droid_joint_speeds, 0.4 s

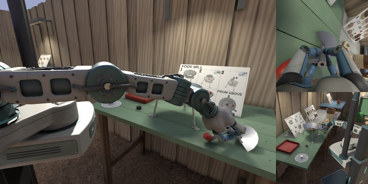R joints 122 -126 83 28 0 19 70, 713 -89 54, 76 5 -65, 29 -92 26, 14, tips 0 -16 156, 16 0 156, 0 17 156, -17 0 157. Torso joints 549. Base. Camera 243 -495 373, 20 94 -29, 98 -21 -1

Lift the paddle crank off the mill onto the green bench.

[0.02, -0.01, 0.00, 0.00, 0.00, 0.00, 0.00, 0.91, 0.000, -0.066, 0.038, 0.091, 0.000, 0.060, 0.003, 0.095, 0.067, -0.095, 0.000, 0.067, -0.001, 0.000, 0.000, 0.000]
